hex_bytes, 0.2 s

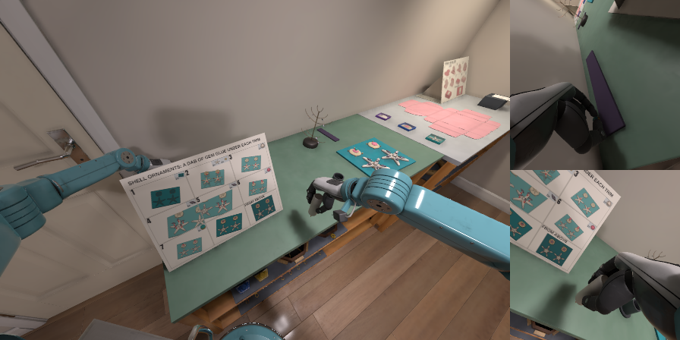R 188 447 307, -8 100 2, -34 -5 94, 21, tips 15 27 124, 21 63 125, 4 63 125. L -387 546 519, -20 95 23, -74 0 -67, 2, tips 18 -34 106, 18 -57 108, 7 -44 63. Base. Head 10 44. Camera 570, 0 70 72, 100 0 0

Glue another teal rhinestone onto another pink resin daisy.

800800800800800800F038008008008008008008008008007D47BD6E4800800800FFF800800800800800800800800800800800800800800
